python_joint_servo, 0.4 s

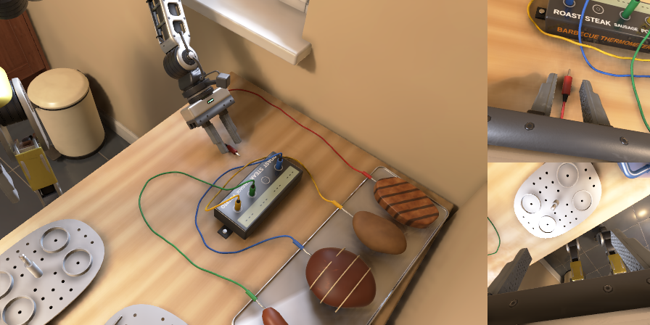R joints 105 -4 -87 63 -77 98 -112, 459 76 210, 0 0 -100, 0 -100 0, 110. L joints 53 105 -89 111 21 -20 -100, 386 548 23, 71 21 -67, 29 -96 0, 32. Torso joints 384. Base. Camera 885 253 718, -50 34 -80, 49 87 6
right.servo_j([1.830, -0.072, -1.527, 1.097, -1.351, 1.709, -1.952])
right.gripper.move(0.110)
left.servo_j([0.917, 1.832, -1.548, 1.939, 0.368, -0.342, -1.739])
left.gripper.move(0.032)
torso.move(0.384)
base.move(0.000, 0.000, 0.000)

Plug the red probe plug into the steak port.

left.servo_j([0.938, 1.817, -1.586, 1.928, 0.316, -0.342, -1.696])
